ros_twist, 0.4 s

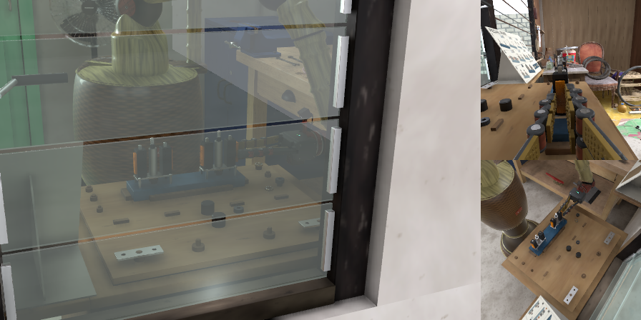R 486 106 90, -5 -100 1, -100 5 0, 12. Base. Camera 1772 -566 596, -83 43 -34, 45 89 2

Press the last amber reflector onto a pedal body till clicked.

twist: {linear: {x: -0.001, y: -0.031, z: -0.001}, angular: {x: 0.00, y: 0.00, z: 0.00}}
gripper: {position: 0.000}
cmd_vel: {linear: {x: 0.000, y: 0.000}, angular: {z: 0.002}}
